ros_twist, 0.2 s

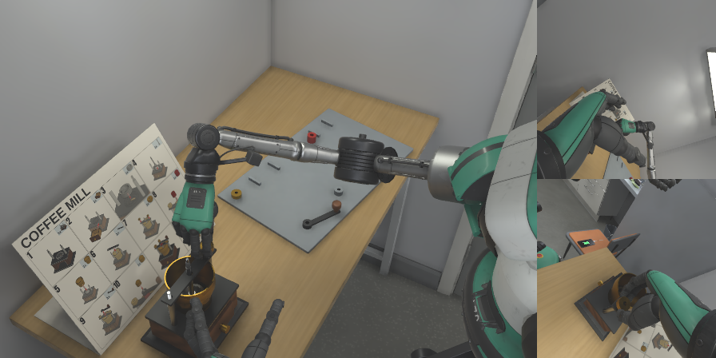R 581 -230 192, -1 0 -100, 14 99 0, 20, tips 15 29 124, 24 64 125, 6 64 125, -10 40 61, -21 39 55. L 498 56 396, -4 -98 17, -99 7 12, 96, tips 15 12 123, 21 -106 124, 4 -106 125, -13 -107 122, -28 -104 102. Base. Camera 448 534 1096, 1 -73 -69, -100 -1 0

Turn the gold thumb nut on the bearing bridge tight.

right_twist: {linear: {x: -0.001, y: -0.004, z: 0.001}, angular: {x: -0.03, y: 0.01, z: -2.01}}
right_gripper: {position: 0.005}
right_thumb: {thumb_x: -0.001, thumb_y: -0.014, thumb_z: 0.005}
right_index: {index_x: 0.000, index_y: 0.005, index_z: 0.000}
right_middle: {middle_x: 0.000, middle_y: 0.005, middle_z: 0.005}
right_ring: {ring_x: 0.001, ring_y: -0.002, ring_z: -0.013}
right_little: {little_x: -0.001, little_y: 0.006, little_z: -0.009}
left_twist: {linear: {x: 0.000, y: 0.000, z: 0.000}, angular: {x: 0.00, y: 0.00, z: 0.00}}
left_gripper: {position: 0.096}
left_thumb: {thumb_x: 0.000, thumb_y: 0.000, thumb_z: 0.000}
left_index: {index_x: 0.000, index_y: 0.000, index_z: 0.000}
left_middle: {middle_x: 0.000, middle_y: 0.000, middle_z: 0.000}
left_ring: {ring_x: 0.000, ring_y: 0.000, ring_z: 0.000}
left_little: {little_x: 0.000, little_y: 0.000, little_z: 0.000}
cmd_vel: {linear: {x: 0.000, y: 0.000}, angular: {z: 0.00}}
